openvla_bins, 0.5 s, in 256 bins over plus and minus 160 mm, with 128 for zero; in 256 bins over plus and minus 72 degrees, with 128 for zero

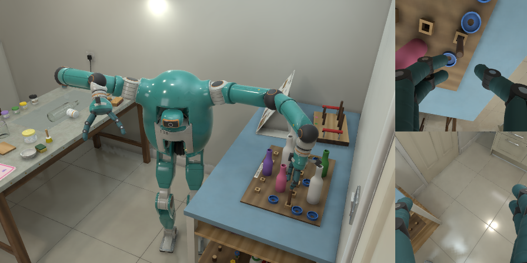R -369 9 1333, 20 93 -30, -97 14 -21, 126, tips 0 -75 146, 12 74 147, -12 74 147. L 384 205 1372, -11 84 53, -19 51 -84, 34, tips 0 26 146, 12 -25 147, -12 -25 147. Base. Camera 1037, -1 -86 -51

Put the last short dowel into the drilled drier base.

128 128 128 128 128 128 255 128 128 128 128 128 128 128 128 128 129 138 134 128 128 128 69 128 128 128 128 128 128 128 128 128 128 128 128
